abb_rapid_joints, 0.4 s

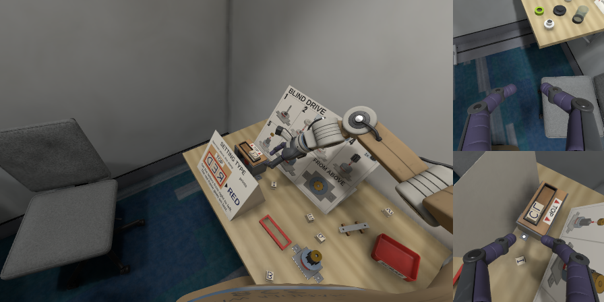R joints 30 39 -21 85 -69 -28 139, 482 -287 139, 42 37 -83, 68 -73 2, 38, tips 0 -27 146, 0 27 146. L joints 32 43 1 65 26 -90 132, 389 744 246, -1 61 -79, 100 1 -1, 37, tips 0 27 146, 0 -27 146. Torso joints 629. Base. Head -15 49. Camera 91 -19 695, 63 -17 -76, -26 -97 0
T_ROB_R: MoveAbsJ [30.2,38.8,-21.4,85.1,-69.3,-27.8,139.3], vmax, fine, tool0;
T_ROB_R: g_MoveTo 37.8;
T_ROB_R: Set_thumb [0.0,-27.4,145.8];
T_ROB_R: Set_index [0.0,27.0,146.4];
T_ROB_L: MoveAbsJ [32.2,43.4,1.1,65.2,25.5,-90.4,132.3], vmax, fine, tool0;
T_ROB_L: g_MoveTo 36.9;
T_ROB_L: Set_thumb [0.0,26.9,145.6];
T_ROB_L: Set_index [0.0,-26.6,146.2];
Set_torso [628.7];
Set_base [0.0,0.0,0.0];
Set_head [-15.0,49.1];

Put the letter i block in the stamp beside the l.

T_ROB_R: MoveAbsJ [29.8,40.8,-26.5,66.8,-67.9,-11.4,110.5], vmax, fine, tool0;
T_ROB_R: g_MoveTo 37.9;
T_ROB_R: Set_thumb [0.0,-27.6,145.8];
T_ROB_R: Set_index [0.0,27.5,146.6];
T_ROB_L: MoveAbsJ [32.2,43.3,1.0,65.1,25.5,-90.4,132.3], vmax, fine, tool0;
T_ROB_L: g_MoveTo 36.6;
T_ROB_L: Set_thumb [0.0,26.3,145.6];
T_ROB_L: Set_index [0.0,-26.5,146.2];
Set_base [0.1,0.1,0.0];
